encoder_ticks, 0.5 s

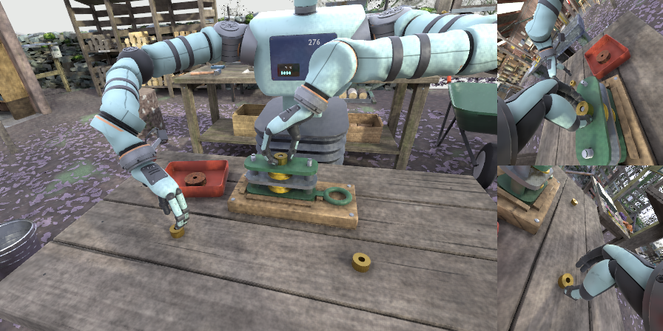R joints 79 58 -75 75 127 -54 -27, 609 -191 47, 1 0 -100, 45 89 0, 40, tips 13 13 104, 18 65 105, 4 66 105. L joints 87 49 -72 112 92 -63 38, 467 1 119, 0 2 -100, -45 89 1, 20, tips 12 -25 104, 17 -58 105, 3 -56 104. Torso joints 211. Base. Camera 932 80 377, -82 -27 -50, -28 96 -7
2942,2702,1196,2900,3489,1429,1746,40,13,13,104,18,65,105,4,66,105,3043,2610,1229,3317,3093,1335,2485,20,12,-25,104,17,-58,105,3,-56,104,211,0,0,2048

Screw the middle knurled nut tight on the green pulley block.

2943,2705,1195,2905,3487,1431,1749,40,13,13,104,18,65,105,4,66,105,3018,2467,1324,3000,3669,988,1628,5,14,-44,98,17,-43,101,3,-52,103,211,0,0,2048
